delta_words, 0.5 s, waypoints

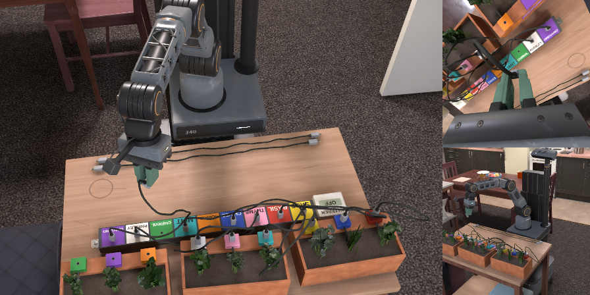R -157 874 601, -2 97 -26, -94 7 35, 12. Base. Camera 1886, 0 79 61, 100 0 0

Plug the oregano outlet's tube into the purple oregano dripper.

R left 69 down 50 near 72 tipnear 15 ccw 6 tipleft 9 close 12 B500500500
